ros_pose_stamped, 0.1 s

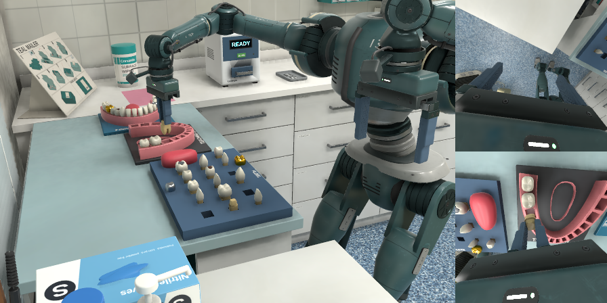R 482 -379 112, 0 0 -100, 8 -100 0, 16. L 391 329 251, 0 0 -100, 0 -100 0, 110. Base. Camera 953 765 530, -47 -79 -40, -85 52 -3
right_pose: {position: {x: 0.4823, y: -0.3791, z: 0.1124}, orientation: {x: 0.999, y: 0.042, z: 0.001, w: 0.001}}
right_gripper: {position: 0.0165}
left_pose: {position: {x: 0.3911, y: 0.3289, z: 0.2513}, orientation: {x: 1.000, y: 0.001, z: 0.000, w: 0.000}}
left_gripper: {position: 0.1100}
base: {forward: 0.0000, left: 0.0000, turn_left: 0.000}

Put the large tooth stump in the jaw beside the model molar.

right_pose: {position: {x: 0.4824, y: -0.3790, z: 0.0898}, orientation: {x: 0.999, y: 0.042, z: 0.002, w: 0.000}}
right_gripper: {position: 0.0003}
